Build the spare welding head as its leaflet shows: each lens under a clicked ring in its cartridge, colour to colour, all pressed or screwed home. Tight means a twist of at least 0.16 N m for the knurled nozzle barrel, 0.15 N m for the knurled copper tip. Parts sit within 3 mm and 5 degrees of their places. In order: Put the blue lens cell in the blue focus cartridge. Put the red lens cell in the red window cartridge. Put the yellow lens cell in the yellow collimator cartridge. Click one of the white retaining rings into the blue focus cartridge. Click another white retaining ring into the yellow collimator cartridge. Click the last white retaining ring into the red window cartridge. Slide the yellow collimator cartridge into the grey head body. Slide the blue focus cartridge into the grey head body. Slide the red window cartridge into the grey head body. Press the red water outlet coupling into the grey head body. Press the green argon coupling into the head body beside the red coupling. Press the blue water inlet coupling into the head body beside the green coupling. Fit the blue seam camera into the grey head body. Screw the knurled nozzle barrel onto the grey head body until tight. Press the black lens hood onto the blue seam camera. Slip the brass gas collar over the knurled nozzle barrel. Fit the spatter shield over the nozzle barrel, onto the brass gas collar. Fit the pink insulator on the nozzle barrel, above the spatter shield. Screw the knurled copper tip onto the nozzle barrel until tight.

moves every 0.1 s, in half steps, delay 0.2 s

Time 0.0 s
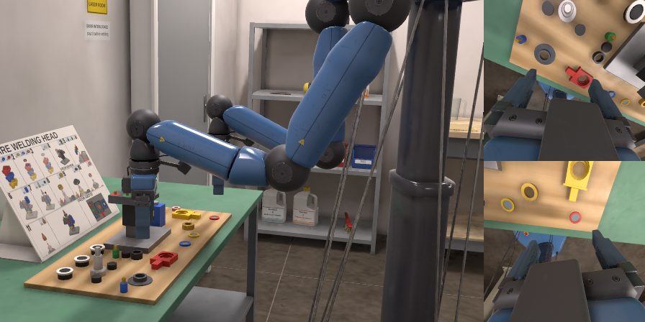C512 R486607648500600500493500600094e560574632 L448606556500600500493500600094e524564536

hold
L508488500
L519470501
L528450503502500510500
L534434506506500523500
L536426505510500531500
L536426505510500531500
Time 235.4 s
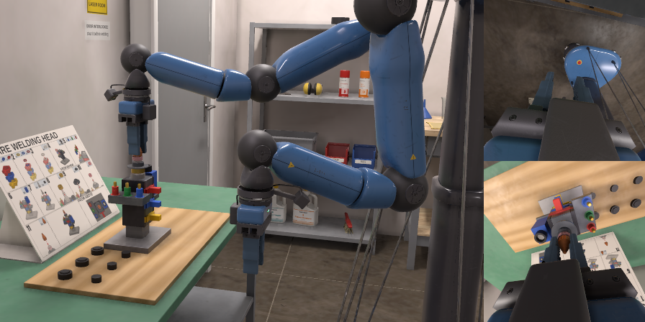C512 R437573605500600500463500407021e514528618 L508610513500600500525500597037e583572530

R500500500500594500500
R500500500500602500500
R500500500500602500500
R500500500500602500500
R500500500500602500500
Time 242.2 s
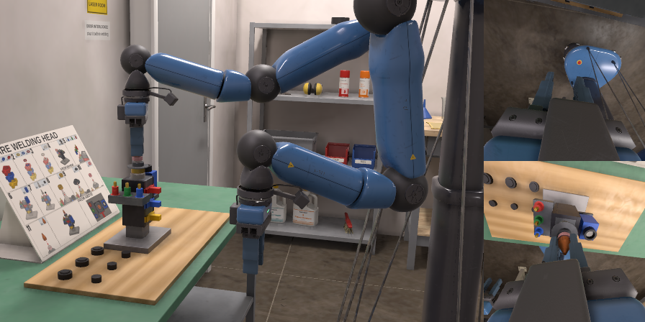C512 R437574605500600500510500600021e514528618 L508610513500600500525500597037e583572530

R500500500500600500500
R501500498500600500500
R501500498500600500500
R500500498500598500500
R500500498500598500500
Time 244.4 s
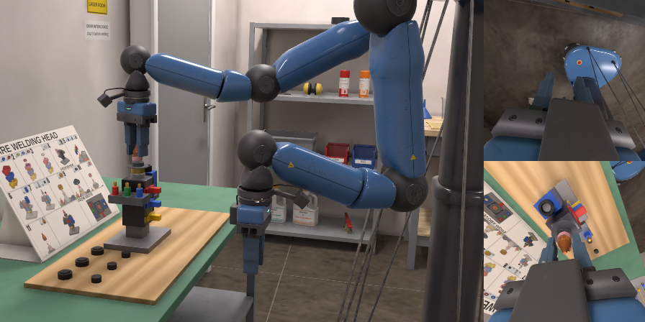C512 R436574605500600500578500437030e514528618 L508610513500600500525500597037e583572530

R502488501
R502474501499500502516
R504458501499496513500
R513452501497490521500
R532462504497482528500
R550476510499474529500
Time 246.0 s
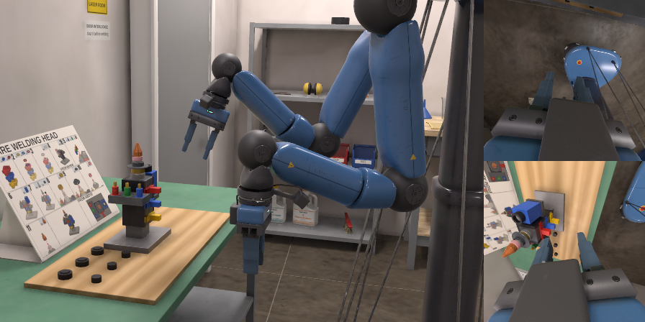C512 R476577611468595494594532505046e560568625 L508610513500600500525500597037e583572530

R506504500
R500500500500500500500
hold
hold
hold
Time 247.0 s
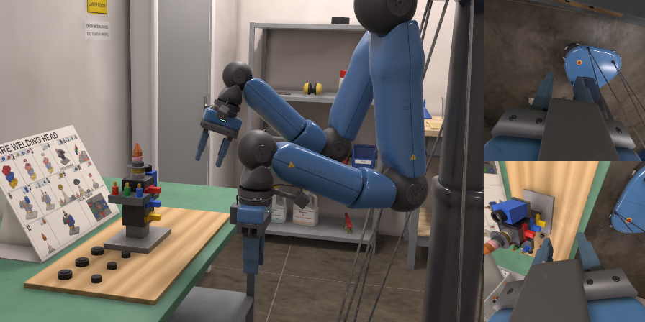C512 R480579612469595495594531512046e563569626 L508610513500600500525500597037e583572530

hold
hold
hold
hold
hold
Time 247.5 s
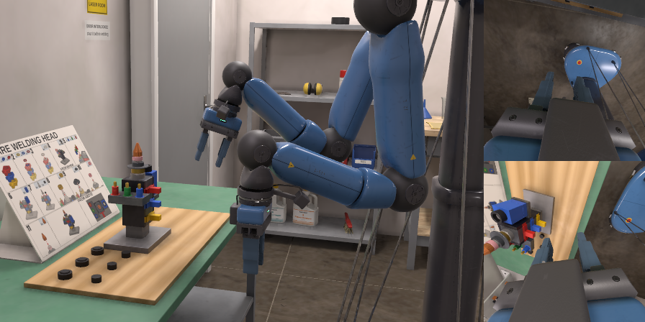C512 R480579612469595495594531512046e563569626 L508610513500600500525500597037e583572530

done
